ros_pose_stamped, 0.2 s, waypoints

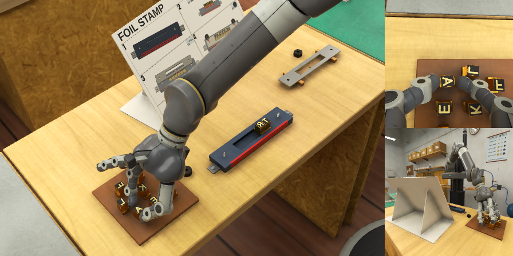R 451 705 42, 4 54 -84, 100 0 4, 25, tips 0 -26 176, 30 124 157, 0 23 178, -30 125 157. Camera -109 920 882, 58 -38 -72, -61 -79 -7
pose: {position: {x: 0.4513, y: 0.7050, z: 0.0423}, orientation: {x: -0.675, y: -0.681, z: -0.214, w: 0.186}}
gripper: {position: 0.0255}
thumb: {thumb_x: 0.0000, thumb_y: -0.0257, thumb_z: 0.1760}
index: {index_x: 0.0303, index_y: 0.1244, index_z: 0.1567}
middle: {middle_x: 0.0000, middle_y: 0.0231, middle_z: 0.1778}
ring: {ring_x: -0.0303, ring_y: 0.1246, ring_z: 0.1567}

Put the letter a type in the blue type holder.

pose: {position: {x: 0.4513, y: 0.7051, z: 0.0424}, orientation: {x: -0.676, y: -0.680, z: -0.214, w: 0.186}}
gripper: {position: 0.0165}
thumb: {thumb_x: 0.0000, thumb_y: -0.0212, thumb_z: 0.1760}
index: {index_x: 0.0303, index_y: 0.1238, index_z: 0.1576}
middle: {middle_x: 0.0000, middle_y: 0.0191, middle_z: 0.1778}
ring: {ring_x: -0.0303, ring_y: 0.1241, ring_z: 0.1573}
